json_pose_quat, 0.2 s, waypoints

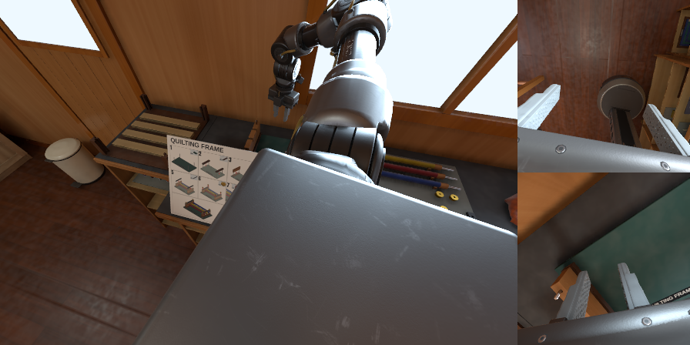R 308 -749 164, 3 -4 -100, -98 18 -4, 38. L 537 331 418, 0 0 -100, 0 -100 0, 110. Base. Head -64 53. Camera 82 -68 700, 26 -55 -80, -90 -44 0
{"right": {"position": [0.308, -0.749, 0.164], "rotation": [0.001, -0.641, 0.767, -0.025], "gripper": 0.038}, "left": {"position": [0.537, 0.331, 0.418], "rotation": [0.000, -1.000, 0.000, 0.000], "gripper": 0.110}, "base": [0.000, 0.000, 0.000], "head": [-1.120, 0.919]}

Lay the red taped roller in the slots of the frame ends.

{"right": {"position": [0.294, -0.759, 0.154], "rotation": [-0.001, -0.619, 0.785, -0.027]}, "left": {"position": [0.538, 0.332, 0.417]}, "base": [0.000, 0.000, 0.001], "head": [-1.112, 0.919]}
